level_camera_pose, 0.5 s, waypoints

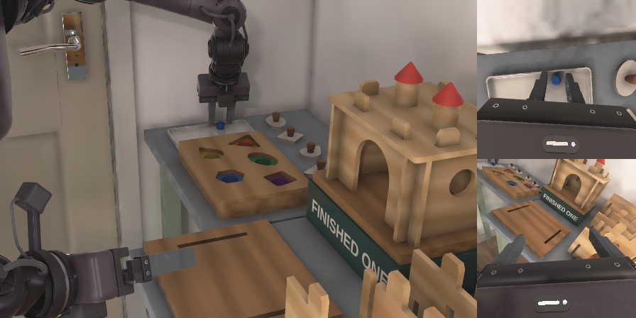R -98 442 644, 62 30 73, 77 -43 -48, 110. L -33 600 1463, -7 92 39, 98 0 18, 30. Base. Camera 629, 1 43 90, 100 -1 0
R475610411562530573577457452110 L492650616493592539598500518030 B500500500

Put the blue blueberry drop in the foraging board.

L492651616494592539599499517024
